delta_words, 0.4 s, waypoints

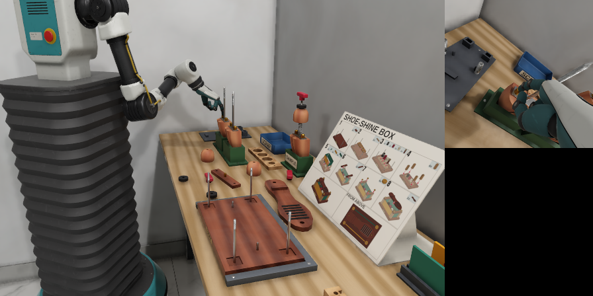R -58 377 1532, -4 100 1, 97 4 25, 0, tips 33 78 95, 29 112 120, 5 41 63, -10 38 59, -22 37 54. Base. Camera 536, 0 33 94, 100 1 0

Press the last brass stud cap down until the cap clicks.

R left 1 down 9 near 2 tipnear 2 tipleft 2t500500500i500495502m500499501r500500500l500500500 B500500500
